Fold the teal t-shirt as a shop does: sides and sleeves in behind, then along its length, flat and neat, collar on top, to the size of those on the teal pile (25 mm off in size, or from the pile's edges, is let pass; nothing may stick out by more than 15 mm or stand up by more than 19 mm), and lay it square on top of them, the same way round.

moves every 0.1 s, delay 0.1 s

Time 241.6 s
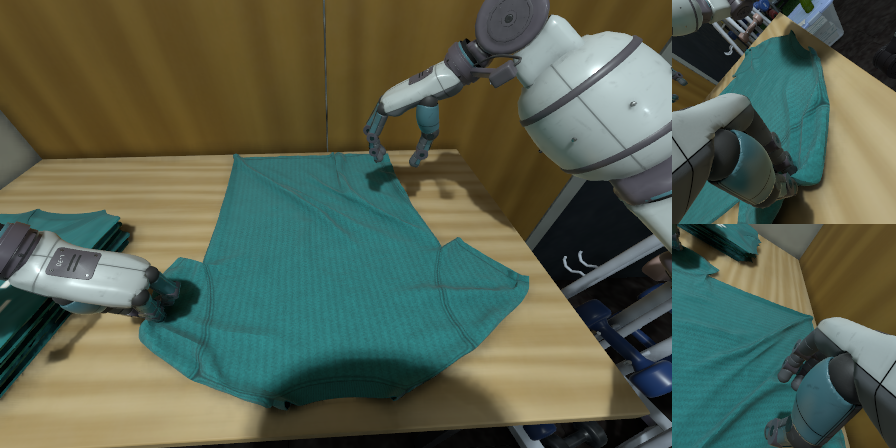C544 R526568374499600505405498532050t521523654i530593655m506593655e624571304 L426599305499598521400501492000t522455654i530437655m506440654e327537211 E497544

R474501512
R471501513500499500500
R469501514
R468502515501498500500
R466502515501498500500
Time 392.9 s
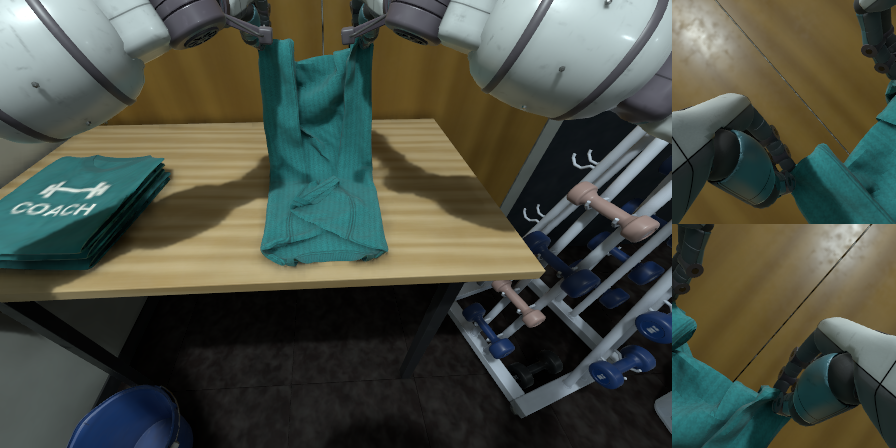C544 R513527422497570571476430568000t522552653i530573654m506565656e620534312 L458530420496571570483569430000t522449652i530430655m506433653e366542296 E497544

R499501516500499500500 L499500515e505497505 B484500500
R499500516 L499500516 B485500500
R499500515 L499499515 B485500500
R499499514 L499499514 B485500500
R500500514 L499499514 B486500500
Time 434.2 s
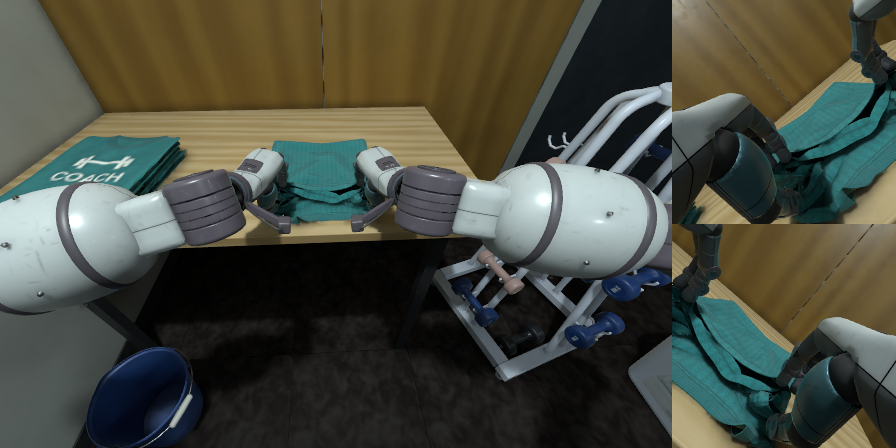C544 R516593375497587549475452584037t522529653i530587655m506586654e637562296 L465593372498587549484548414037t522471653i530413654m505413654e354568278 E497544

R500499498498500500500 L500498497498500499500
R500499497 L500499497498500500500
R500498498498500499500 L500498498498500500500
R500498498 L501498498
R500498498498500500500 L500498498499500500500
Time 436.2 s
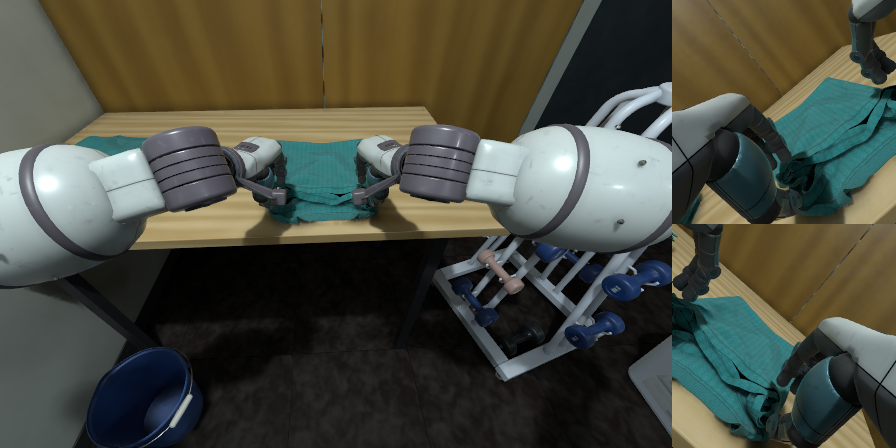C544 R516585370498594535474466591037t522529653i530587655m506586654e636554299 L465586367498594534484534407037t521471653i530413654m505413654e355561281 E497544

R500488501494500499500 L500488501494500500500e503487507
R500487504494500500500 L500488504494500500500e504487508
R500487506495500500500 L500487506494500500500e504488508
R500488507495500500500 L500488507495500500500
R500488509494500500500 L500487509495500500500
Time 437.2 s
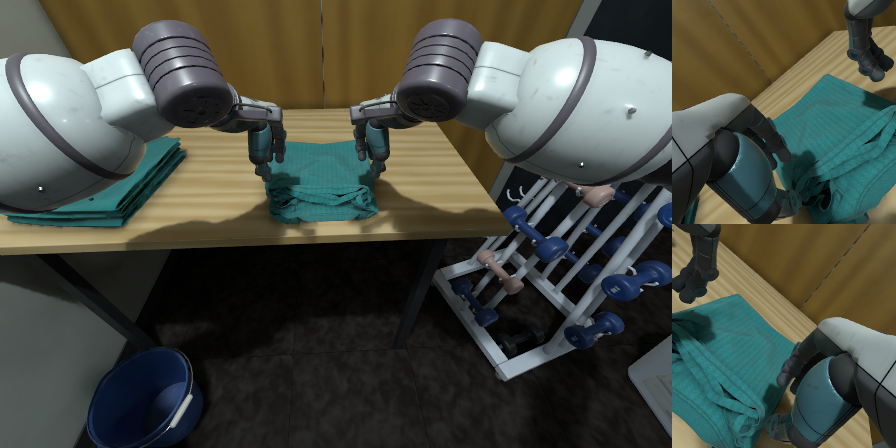C544 R516573378499599514474486596037t522529653i530587655m506586654e630545306 L464575375499599514485513402037t521471653i530413654m505413654e360552290 E497544

R500494513497500500500 L500494513497500500500
R500496512497500500500 L499495511497500500500
R499496510498500500500 L499496509
L500498505499500500500
hold
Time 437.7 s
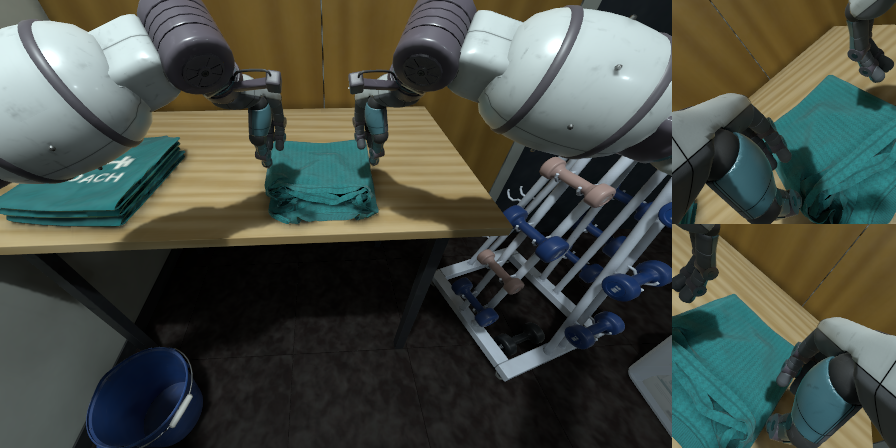C544 R516570384500600509474492596037t522529653i530587655m506586654e627542308 L464572380499600508484508402037t521471653i530413654m505413654e364550294 E497544

hold
hold
R499503503499500500500t500499500i500501500m500502500 L500503502t500502500i500498500m500499500
R498505505t500496500i500505500m500505500 L500505505499500500500t500505500i500495500m500495500e501499501
R498507507499500500500t500492500i500508500m500508500 L500507508t500508500i500492500m500492500e502499502
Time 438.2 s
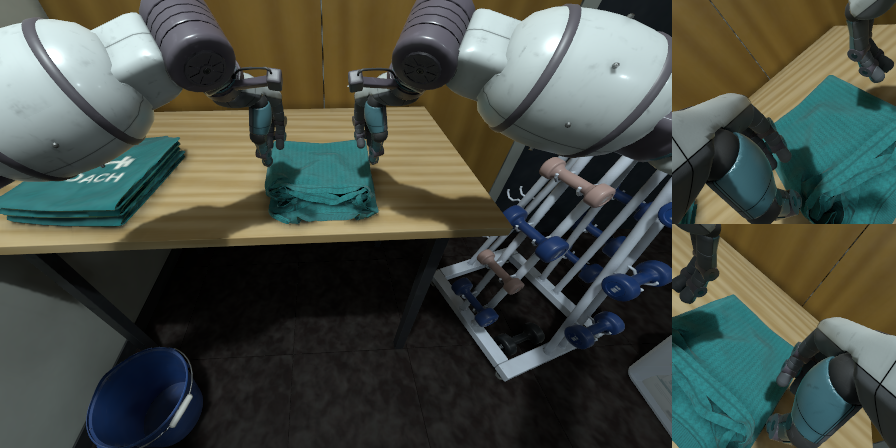C544 R515571384500600508474492596039t522528653i530587655m506588654e626543309 L464572381499600508484508402039t521472653i530412654m505412654e364550294 E497544

R498508508499500500500t500490500i500510500m500509500 L500508509499500500500t500509500i500491500m500491500
R497511509498500500500t500493500 L501510509498500500500
R497511509498500500500 L501511509
R497513509498500500500 L500513510498500499500
R497514508498500500500 L501514508
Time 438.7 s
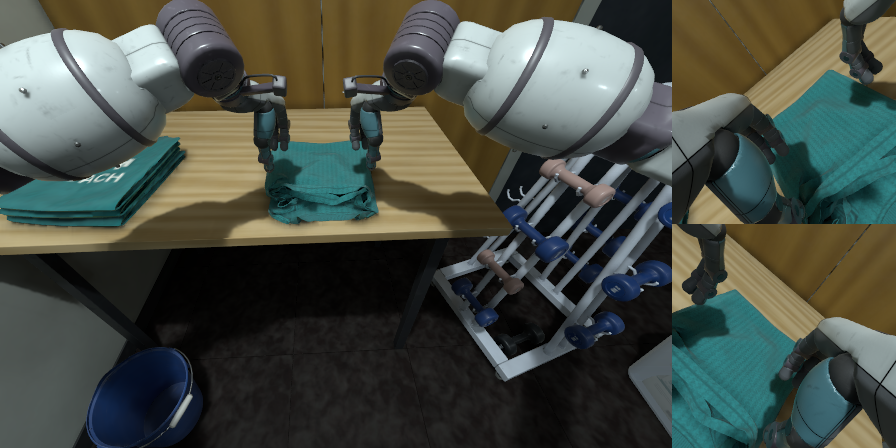C544 R514576389500600505474495597059t521518653i530598655m506598654e623545311 L464578386499600505484504401059t521481653i530402654m505402654e366552296 E497544

R498515506498500500500 L500514506498500500500
R499515504498500500500 L500515505
R499515503e498503501 L500516504499500500500
R499515503 L500517503
R500515502500500500500 L500516502
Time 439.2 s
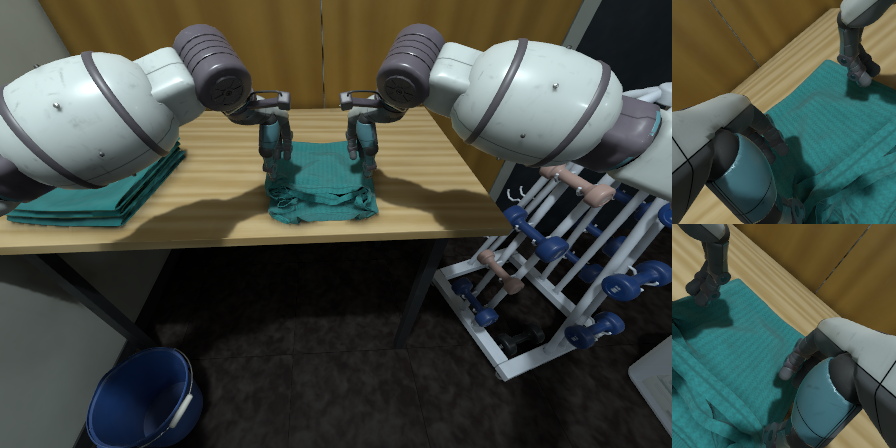C544 R513584391500600501474499597059t521518653i530598655m506598654e621548312 L465586388500600501484501401059t521482653i530402654m505402654e367556296 E497544

R500516501499500500500 L500516501e499504498
R500516501 L500516501499500500500
R500515501 L499514501
R500513501 L500514501
R500512500 L500512501
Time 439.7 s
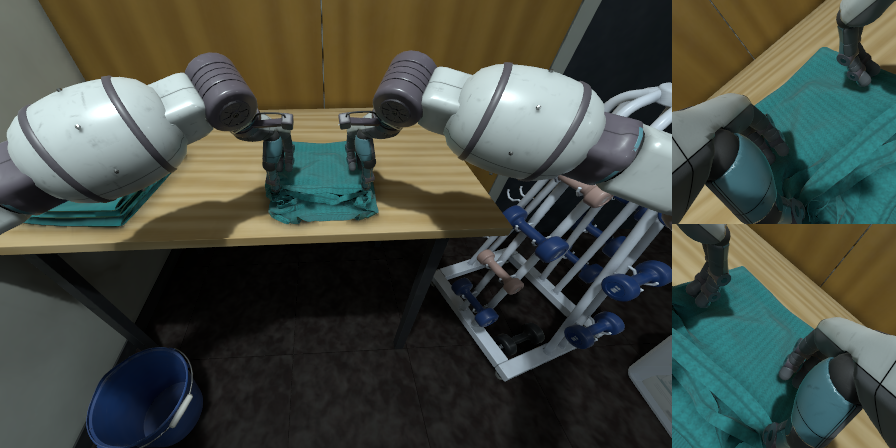C544 R513593392500600500474500597059t521518653i530598655m506598654e621553312 L464594389500600500484500401059t521482653i530402654m505402654e367559296 E497544

R500510500 L500510500
R500507500499500500500 L500508500
R500504500 L500504500
hold
hold
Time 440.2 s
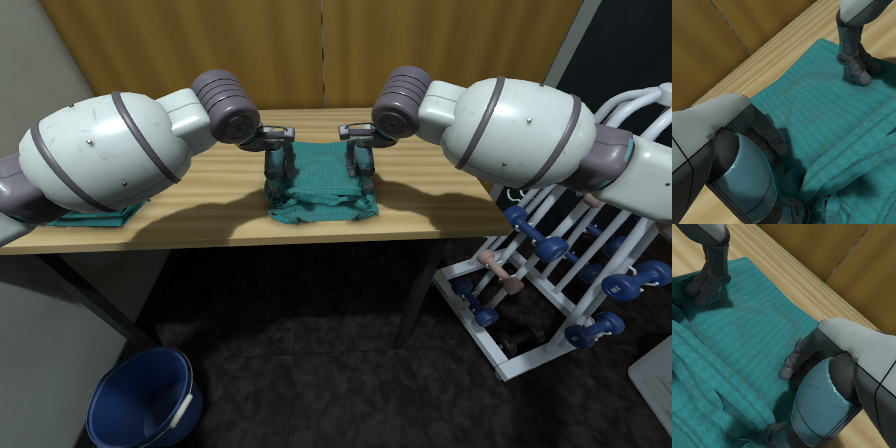C544 R513597392500600500474500597059t521518653i530598655m506598654e621554311 L465599389500600500484500401059t521482653i530402654m505402654e368561295 E497544

hold
Lt500501500
L500501500
R500501500 L500502500
R500502500 L500502500
R500503500 L500502500
L500502500
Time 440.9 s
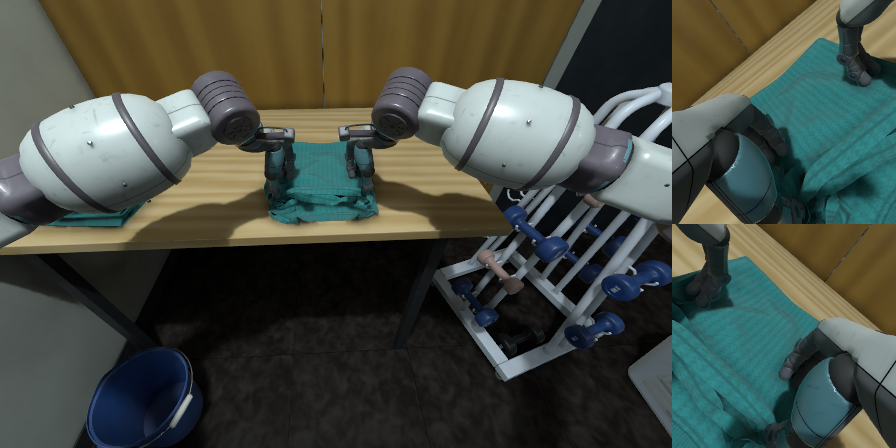C544 R513597392500600500474500597059t521518653i530598655m506598654e621555311 L465599389500600501484501401060t521482653i530402654m505402654e368561295 E497544

R500502500 L500502500t501500500
R500502500
R500502500
R500502501 L500502501
hold
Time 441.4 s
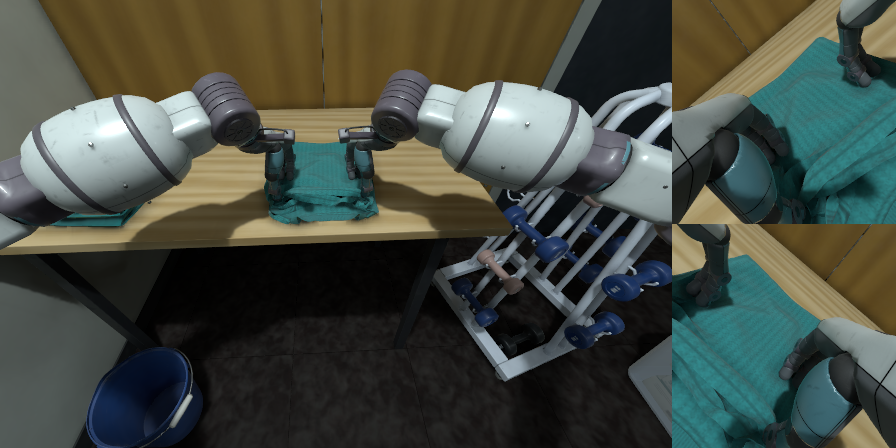C544 R513598392500600500474500597059t522518653i530598655m506598654e621555311 L465599389500600501484501401059t522482653i530402654m505402654e368561295 E497544

Rt499499500
R500501500 L500501500
R500502500m500501500
L500502500
hold
hold
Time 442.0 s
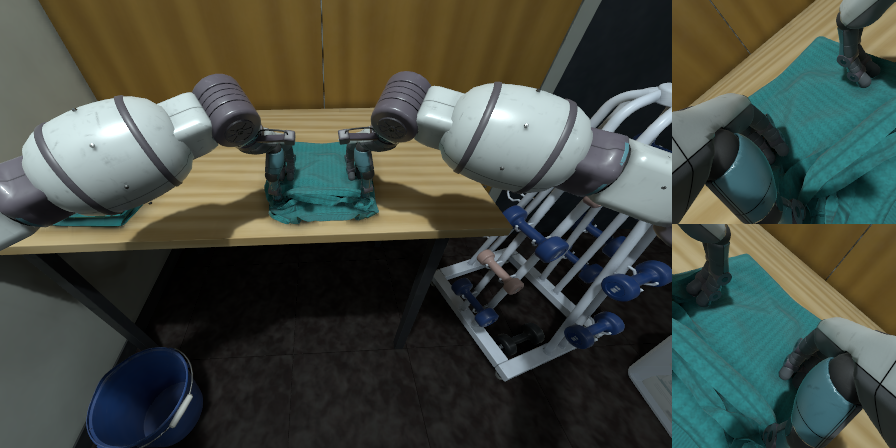C544 R513599392500600500474500597060t521518653i530598655m506598654e621555311 L465600389500600501484501401059t522482653i530402654m505402654e368562295 E497544

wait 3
R500502500 L500502500
Ri501500499
Rt500500501m499500501 Lt500500501
R501502500 L500502501m501500500
hold
L500502500
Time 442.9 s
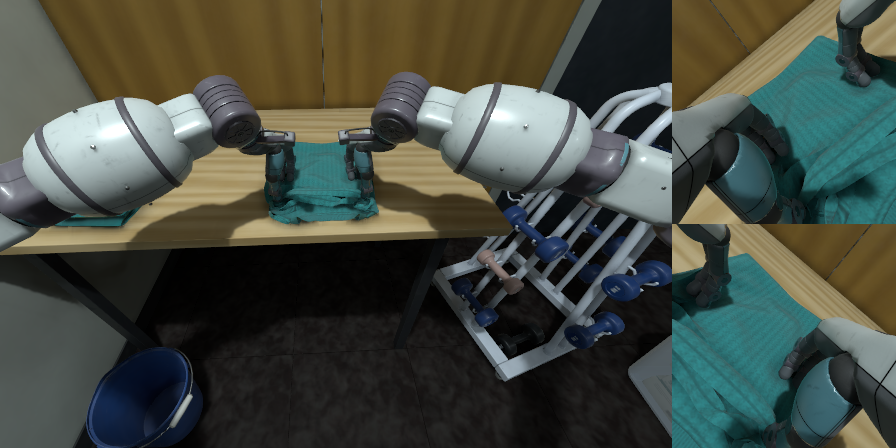C544 R513599392500600500474500597060t521518654i530598654m505598655e621555311 L465600389500600501484501401059t521482654i530402654m506402654e368562295 E497544

R500502501i499499501 L500502500
Rt500500499 Lt500500499
R500502500m500500499 L500503500i500500501
R500502499m501500499 L500503499
R501503497 L500502497
R501502496 L500502496t500501500m499500500
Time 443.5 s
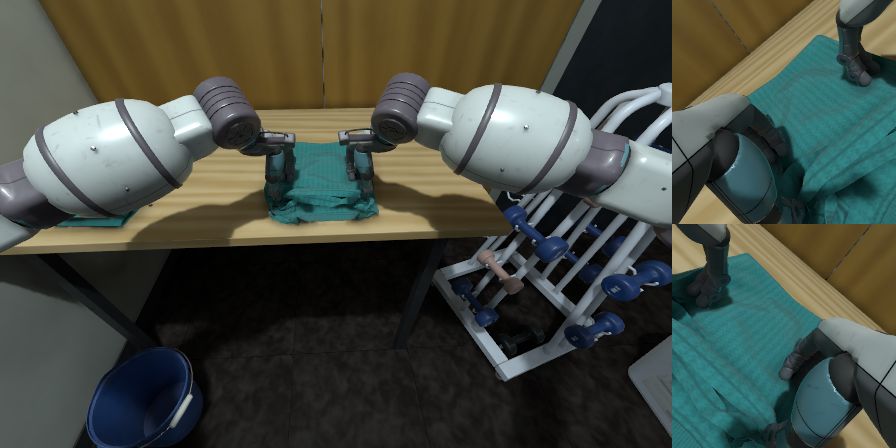C544 R513599392500600500474500597059t521519653i530598655m506598654e621556311 L465601389500600501484501401059t521481653i530402655m506402654e367562295 E497544

R501502495 L500502495
R500502494 L500502494i500500499
R500502492 L501502493
R500502492t500498500 L501502492
R500502492i500500499 L501502492i500501500
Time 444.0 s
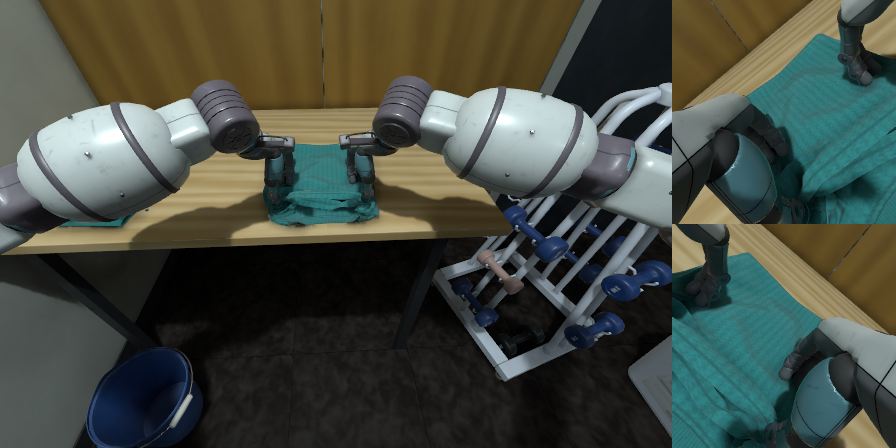C544 R513599388500600500475500597058t522519653i530598655m506598654e623556310 L465601385500600501484501401059t521481653i530402654m505402654e366563293 E497544

R500502491m500500501 L501502492t501502500
R500502491 L501502492
R500502492 L501502491
R500502492t500497501i501500501 L501502491m501500501
R500502491 L500502492t500503501i501500500
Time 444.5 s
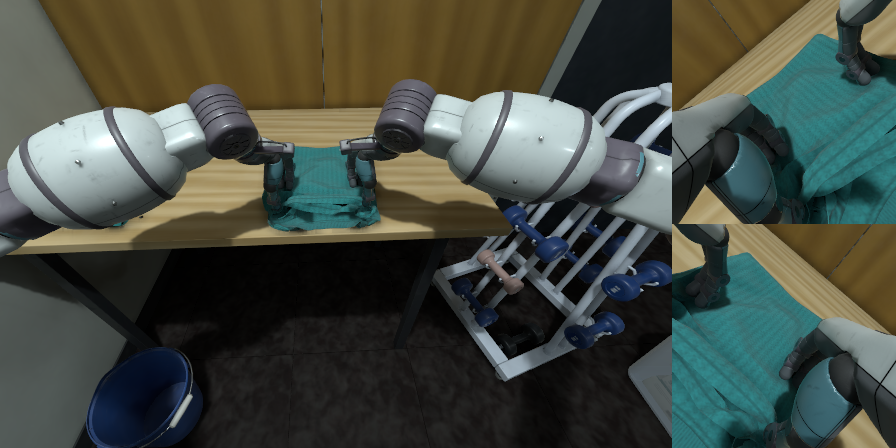C544 R513599384500600500474500597059t521519653i530598654m506599655e624556309 L465601381500600501484501401059t521481653i530402655m506402655e365563292 E497544

R501502493m500499500 L500502494
Ri500499500
Rm499499499 Lm500500499
hold
Li499500500
Rt499498500i499499500m500499500 Lm499501500
Lt501501500
hold
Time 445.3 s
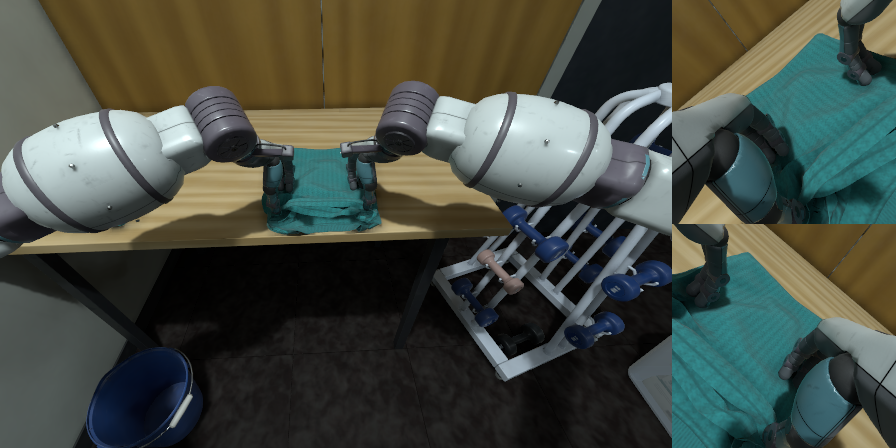C544 R514599383500600500474500597059t521518654i529598655m505598654e625557308 L465601380500600501484501401060t521482653i530402655m505402654e364563291 E497544

hold
Rt500498499m501500500
L500503499
R500502498 L500502498
R500502496 L500502496
R500502494 L501502494
R500502492 L501503493m501501500
R500502491t500499501i501500500m500500501 L501502492
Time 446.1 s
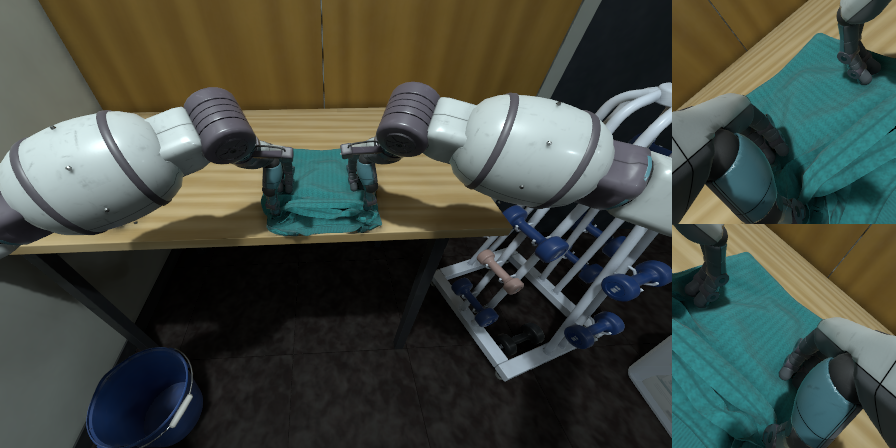C544 R514599381500600500474500597060t521517653i529598655m506598654e626557307 L465601378500600501484501401059t522482653i530402655m505402654e363564290 E497544

R500502490 L501502490
R500502489 L501503489t500502500
R500503489 L500502489
R500503489 L500502489
R501502489 L501502490m499500500
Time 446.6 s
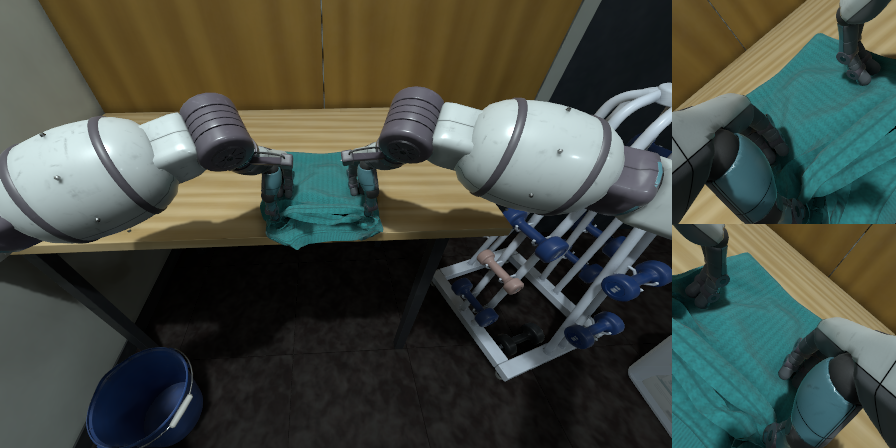C544 R514599376500600500474500597059t521518653i530598655m506598655e628557306 L465601372500600501484501401059t521482653i530402655m506402654e361564288 E497544

R501502490m499500499 L501502490
R500502489i499500499 L501502489
R500502489 L501502489
R500502489 L501502489t500503500
R500502489 L501502489
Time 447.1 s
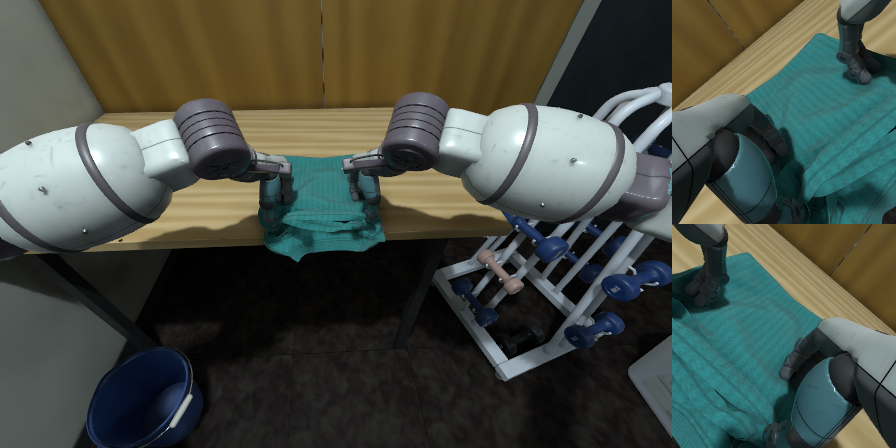C544 R514599370500600500474500597060t521518653i529598654m505598654e629558304 L466601367500600501484501401059t521482653i530402655m505402654e360565286 E497544

R501502489m501499500 L501502490
R501502490i500499501 L500502490i501500500
R500502490 L500502490
R500502491 L500502491
R500502492 L501502492t501501500m501500500
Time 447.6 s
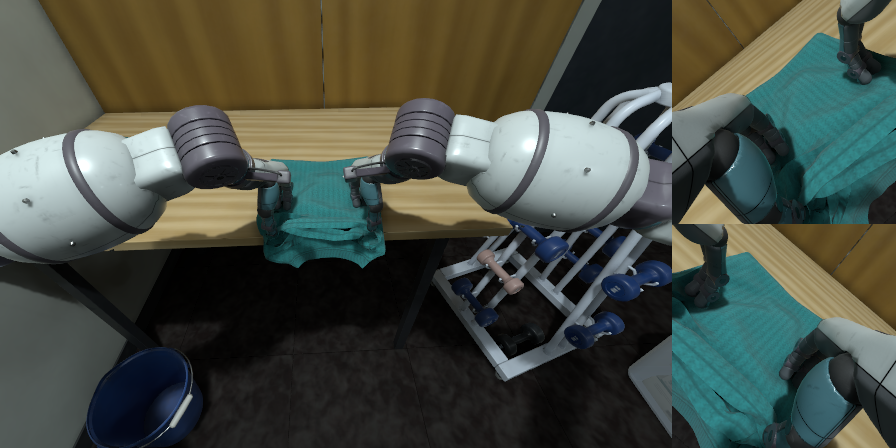C544 R515599365500600500474500597060t521517653i529598655m506598654e631558303 L466601361500600501484501401061t521483653i530402655m505402654e358565284 E497544

R500502492i501499500m500500501 L501502493t501500500i500501500
R501502493 L501501493
R500501494 L501501494t500499500i499501500
R500501495t500500499m500499500 L500501495t500498500
R500502496t500501500 L500502497m499500500
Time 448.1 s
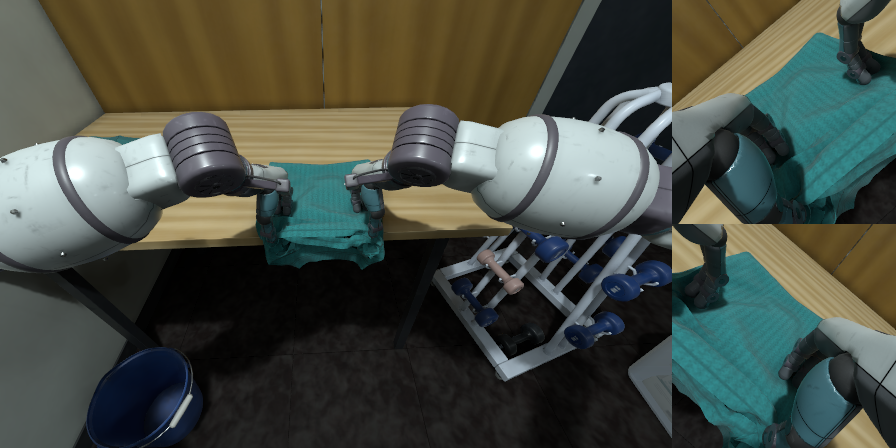C544 R515599361500600500474500597061t521517653i530598655m506598655e632559302 L466602358500600501484501401062t522484653i530402655m506402654e357566283 E497544

Rt500501500
L500501499499500500500i500501500
hold
Ri499499500
hold
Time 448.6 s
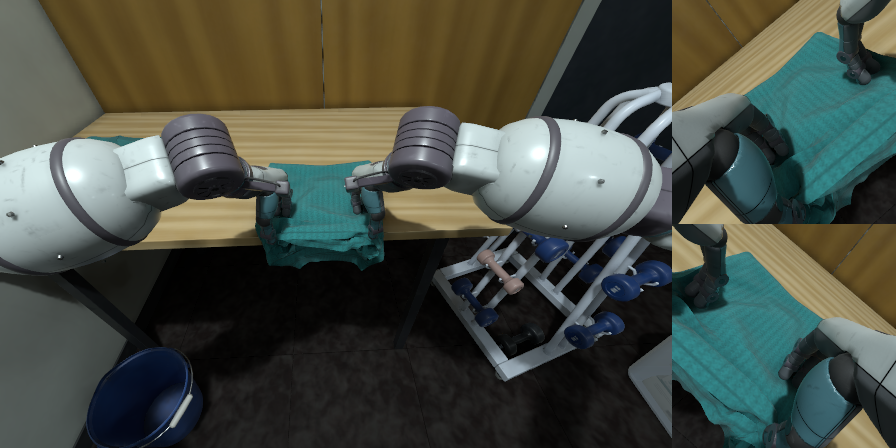C544 R515600360500600500474500597060t521518653i529598655m505598654e632559301 L466602357500600501484501401060t522483653i530402655m506402654e357566283 E497544

Lm500501500
hold
Rm499499499 Li500502500
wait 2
Rm500499500
Ri500498499
hold
Li501501500
Rm501500500 Lm501501500
R500500499t500498500i501502501m501503501 Lt499502500i501498500m501499500
R500496499t500495500i501507501m501507501 L500497500t499505500i500493500m500495500
R500492499t500491500i501511500m500511500 L500492499t500509500i500489500m500490500
R500489499t500489500i500515500m500515500 L500489498t500510500i500485499m500486500
R499488498t500489500i500513500m500513500 L501488498t500511500i500488500m500487500
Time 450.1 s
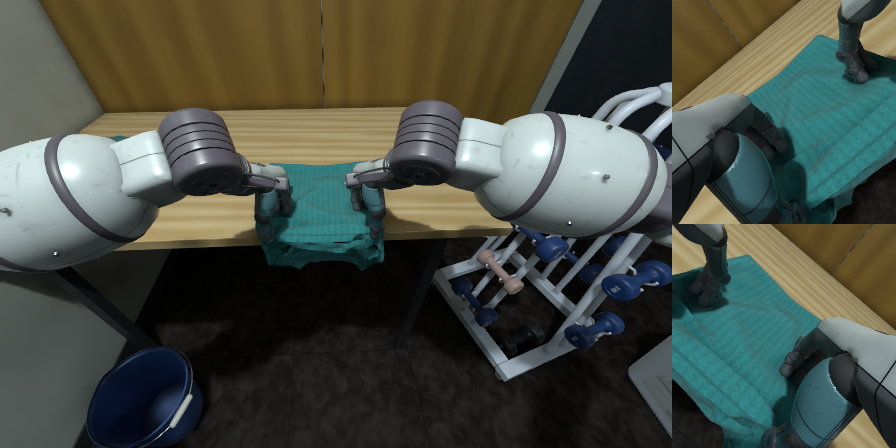C544 R515597360500600500474500597080t521509653i531609655m506610655e632558301 L466599357500600500484500401079t521491653i530391655m506392655e357564283 E497544

R499488497t500489500i499509500m500509500 L501488497t500511500i499491500m500490500
R500490496501500500500t500489500i499508500m500507500 L500489496501500500500t500511500i499492500m500492500
R501494494504500500500t500489500i500508500m500508500 L500493494504500500500t500511500i500492500m500491500
R501498492507500500500t500490499i500508500m500510500 L501497493506500500500t500510499i500491500m500490500
R502500491508500500500t500492499i500507499m500509500 L502499492507500501500t500508498i500492499m500491500
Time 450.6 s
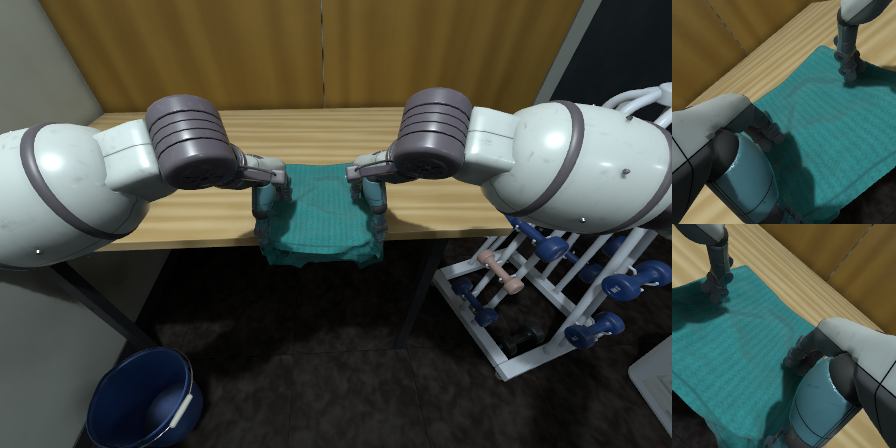C544 R515592357500600505474495597114t521491653i530625655m506625655e633557301 L467594354500600506484506401114t521509653i530374654m506375655e356563282 E497544

R502500491508499501500 L502500492508500501500
R501501491507499501500e507501492 L502500492508500500500e495501494
R501501491507500500500e506500494 L502500492508500500500
R501500493508500500500 L501500493508500501500
R501500493508500500500 L501501493507500501500
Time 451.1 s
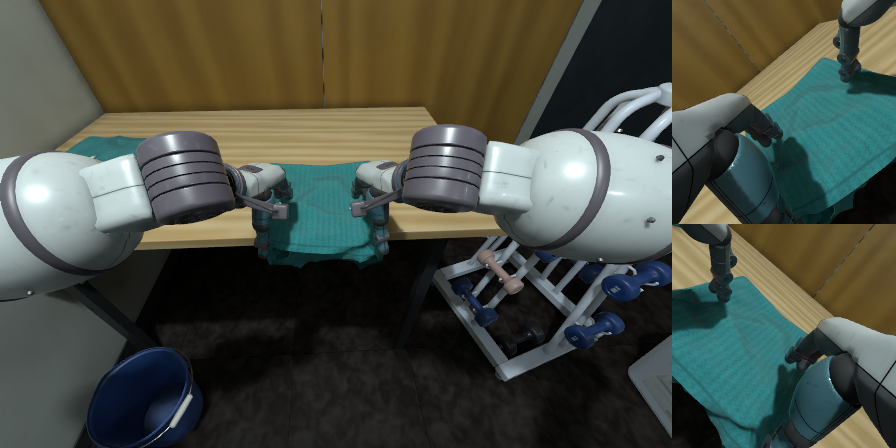C544 R516593353499598520474480594119t521486651i530629654m506630655e637558297 L468594351499598521484520403119t521514651i530370653m506370655e354565279 E497544

R501501493508500500500 L501501494507500500500
R501501494508500501500 L501501495508500500500
R500501495508500501500 L501501495508500500500
R501501496508500500500 L500501496508500500500
R500502497507500500500 L500502497508500501500
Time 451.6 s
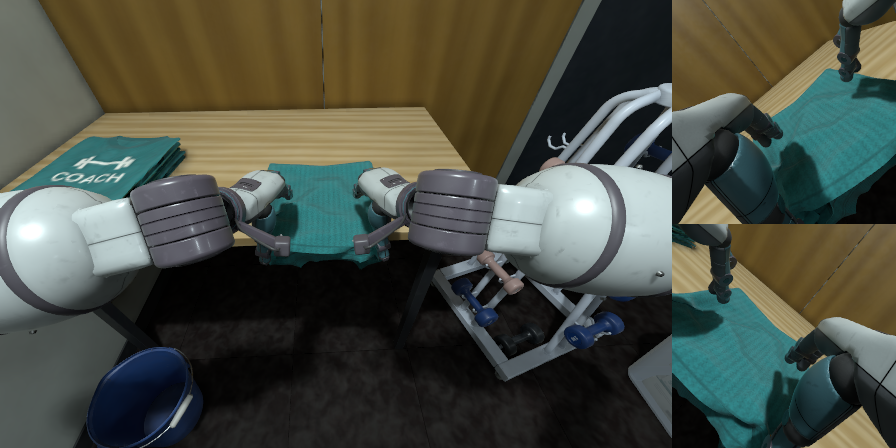C544 R516593351498594533474467591119t521486651i530629654m506630655e639561294 L468594349499594533484533407119t521514651i530370653m506370655e353568277 E497544

R500502497508500500500 L500503497507500501500
R500504497508500501500 L500504497507500500500
R500505497508500501500e503507495 L500505497508500500500
R500506497508500500500 L500506497508500501500e498508494
R500507497508500500500 L500507498508500501500e499507494
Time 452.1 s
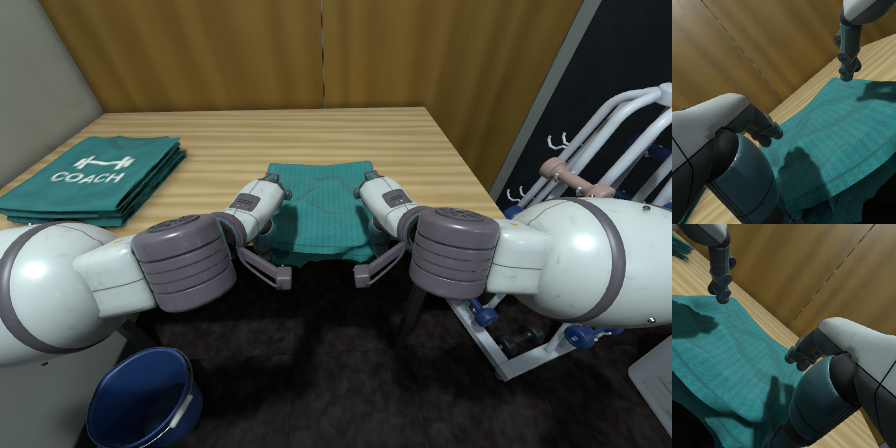C544 R516594350497587548474453584119t521486651i530629654m506630655e640566291 L468596347497588548484547413119t521514651i530370653m506370655e352573272 E497544

R500508497508500501500 L500507498508500500500
R500508497508500501500 L501509497508500500500
R500509498508500500500 L500509498508500500500
R500510498508500500500 L500510498508500501500
R500511498508500500500 L500511499508500501500
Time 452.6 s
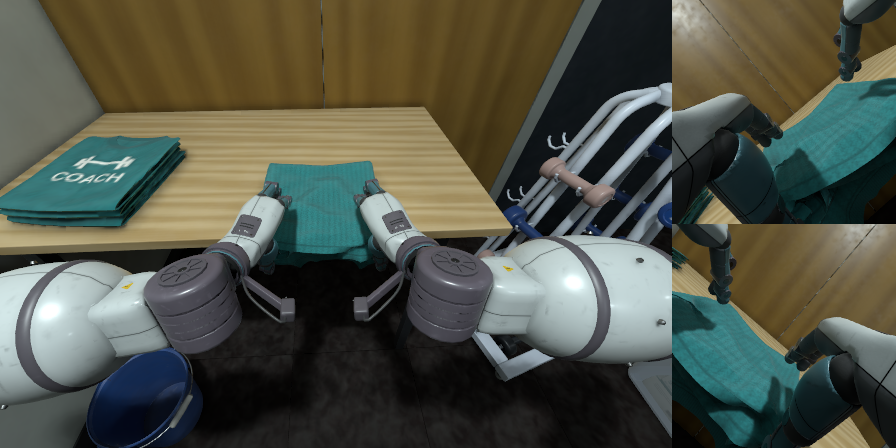C544 R516599349497579561475440576119t521486651i530629654m506630655e641573287 L468600347497579561483560421119t521514651i530370653m506370655e351579267 E497544

R501511498508500500500 L500511499508500500500
R501511499508500501500 L500511499508500500500e500510492
R500510499507500501500 L500510498507500500500e501508494
R500507499 L500507499
L500503500501500500500
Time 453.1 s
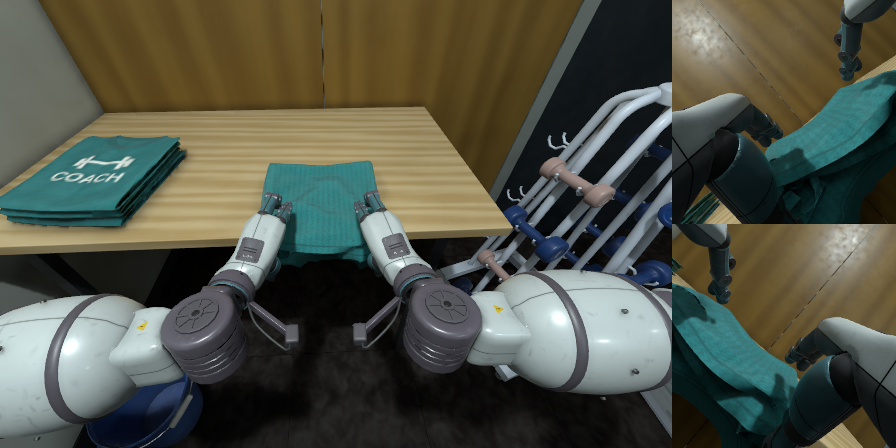C544 R516603349496571570476431568119t521486651i530629654m506630655e641579283 L468604346497571570483569429119t521514651i530370653m506370655e351584263 E497544

hold
L500500500
hold
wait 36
R500501500502500500500 L500502500502500500500
R500503500504500500500 L500503500503500500500
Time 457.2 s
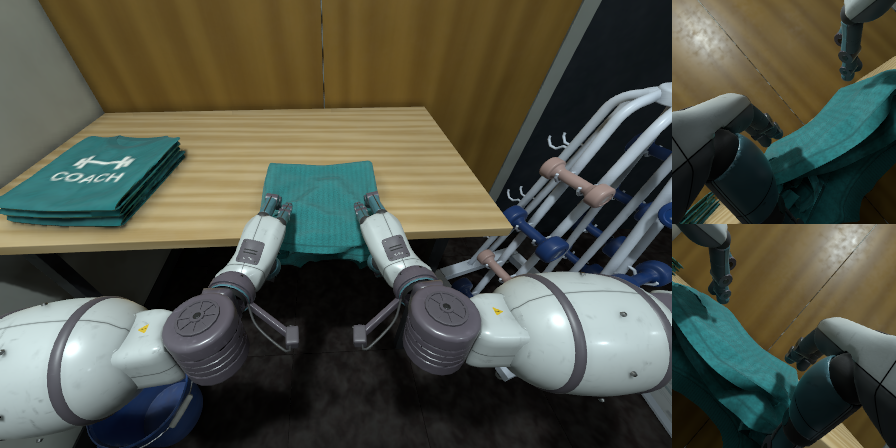C544 R516603349496571571475431568119t521486651i530629654m506630655e641579283 L468604346497571571483569430119t521514651i530370653m506370655e351584263 E497544

R500505500504500500500 L500504500504500500500
R500505500505500500500 L500504500505499501500
R500506500506500500500e499505498 L500506500506499501500
R500507501507500500500 L500506501507500500500
R500507501507500501500 L499506502508500500500
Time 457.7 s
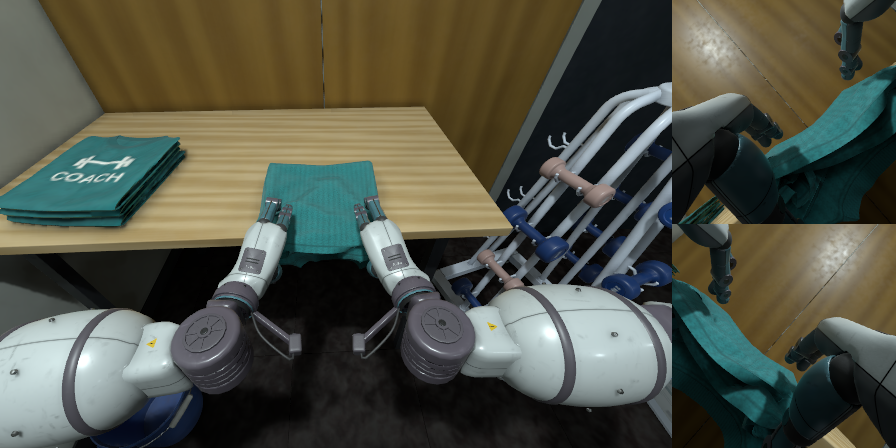C544 R517606349496564577475425561119t521486651i530629654m506630655e641582281 L468607346496564577483575436119t521514651i530370653m506370655e352588261 E497544

R500508501507500501500 L499507501508500501500
R500508502508500500500 L500507501508500501500
R500508502509500500500 L500507502508500500500e502506497
R500507503509500501500 L500507503509500500500e503506498
R500507502509500501500 L500507503509500501500
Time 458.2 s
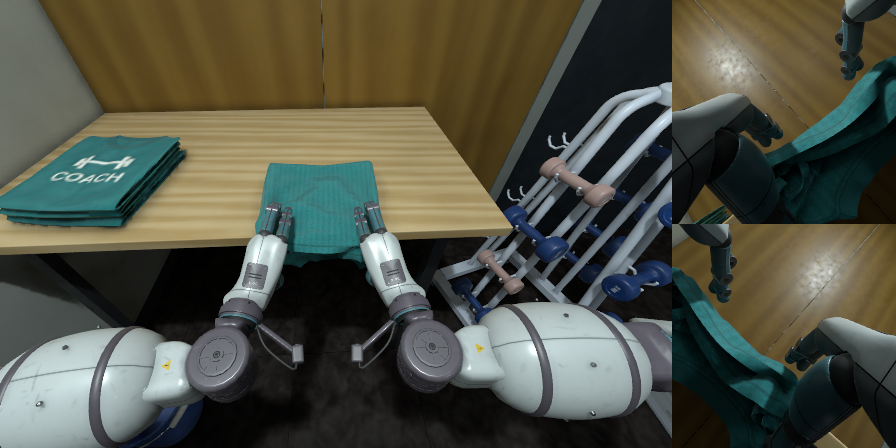C544 R516609350495551586476416549119t521486651i530629654m506630655e640588279 L468610348495551586482584449119t521514651i530370653m506370655e353592259 E497544

R499507502510500500500 L500507503509500501500
R500507503510500500500 L499506503510500500500
R500506504511500501500e495507501 L499506504511500500500
R500506505512500501500 L499506505511500501500
R499506505511500500500 L500506505511500501500
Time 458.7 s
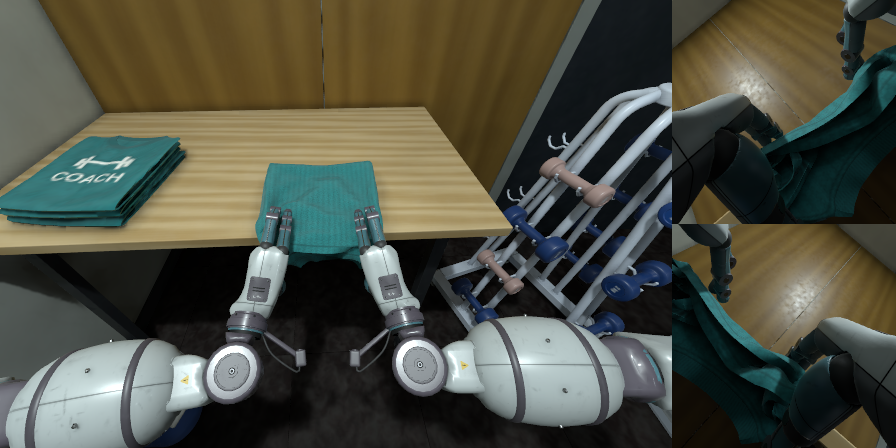C544 R516612352495533594477408532119t521486651i530629654m506630655e637593278 L468613350495534594481592466119t521514651i530370653m506370655e356597257 E497544

R500506505510500500500 L500505505511500500500e507507504
R500505505510500501500 L499504505510500500500
R500504505509500501500 L499504506509499501500
R499503505508500500500 L500504506508499501500
R500503504507500500500 L500503505507500500500
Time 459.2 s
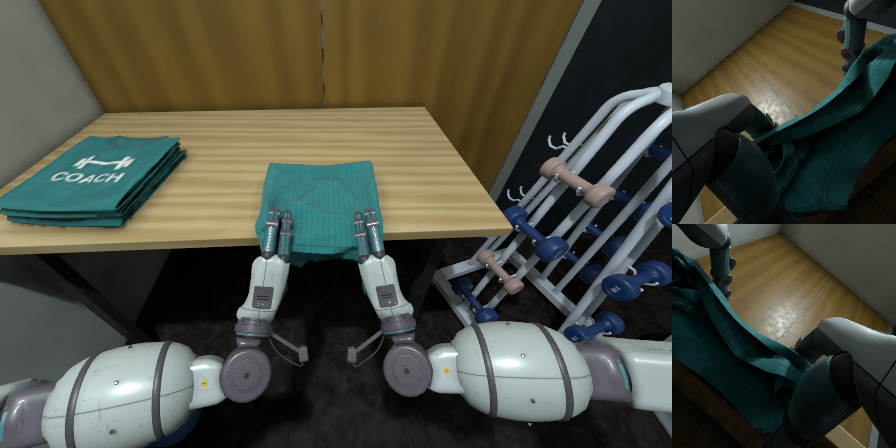C544 R516614355494515599478403514119t521486651i530629654m506630655e633597279 L468614353494516599480597484119t521514651i530370653m506370655e359601259 E497544

R500503503506500500500 L500502503506500500500
R499502503505500500500 L500502502505500500500
hold
hold
hold
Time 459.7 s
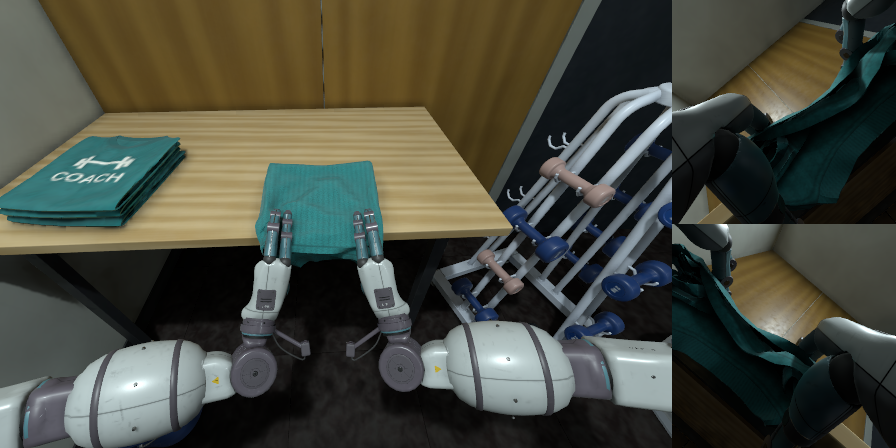C544 R516614357494507600478403506119t521486651i530629654m506630655e632599280 L468615354495507600480598492119t521514651i530370653m506370655e361603259 E497544

L500500500
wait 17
R501499499 L500498500
R501497499e501497502 L500497499
R501495499500500501500e501497502 L500495498
R500494498e501498501 L500495497500500501500
